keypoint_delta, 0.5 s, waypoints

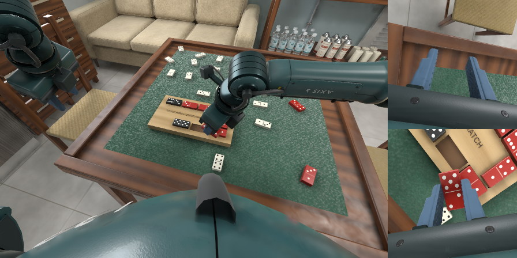R 49 365 312, -20 94 26, 66 -7 75, 26. L -310 275 328, -29 91 29, 31 -20 93, 41. Base. Head 5 50. Camera 441, 0 77 64, 100 0 0

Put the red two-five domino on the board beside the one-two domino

R481512544497498485462498483 L500500500 B500500500 E499499
